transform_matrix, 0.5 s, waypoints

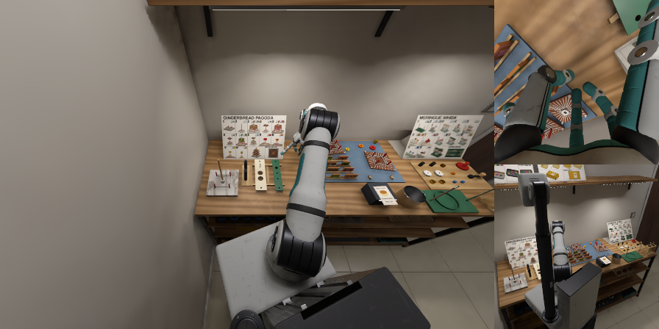R 580 -408 976, -10 1 -100, 92 -39 -9, 21, tips 0 -19 147, 111 -36 131, 11 15 147, -11 15 147, -111 -36 130. Base. Camera 14 158 1761, 58 -22 -79, -35 -94 0
matrix: 0.386 0.917 -0.099 0.580 0.922 -0.388 0.006 -0.408 -0.032 -0.094 -0.995 0.976; gripper: 0.021; thumb: 0.000 -0.019 0.147; index: 0.111 -0.036 0.131; middle: 0.011 0.015 0.147; ring: -0.011 0.015 0.147; little: -0.111 -0.036 0.130
base: 0.000 0.000 0.000

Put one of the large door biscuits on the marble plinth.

matrix: 0.359 0.928 -0.095 0.560 0.929 -0.365 -0.056 -0.515 -0.087 -0.068 -0.994 0.952; index: 0.114 -0.037 0.128; ring: -0.010 0.015 0.147; little: -0.114 -0.037 0.128
